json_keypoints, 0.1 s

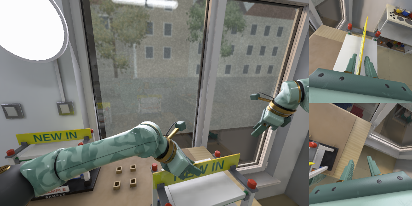R 512 -542 358, 42 0 -91, 54 -81 25, 40. L 424 -200 306, 6 -76 -64, -100 -8 0, 24. Base. Head -10 15. Camera 147 -17 607, 95 -17 -26, -18 -98 0
{"right": {"points": [461.0, -541.6, 466.3, 495.6, -517.6, 350.0, 527.8, -565.9, 365.1]}, "left": {"points": [416.5, -108.1, 382.9, 401.5, -201.4, 305.6, 445.8, -197.9, 305.6]}, "base": [0.0, 0.0, 0.000], "head": [-0.180, 0.262]}

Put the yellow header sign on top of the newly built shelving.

{"right": {"points": [461.0, -541.5, 466.4, 495.6, -517.6, 350.1, 527.7, -565.9, 365.2]}, "left": {"points": [416.1, -107.6, 405.1, 401.2, -201.0, 327.9, 445.4, -197.4, 327.9]}, "base": [-0.1, 0.1, 0.000], "head": [-0.183, 0.262]}
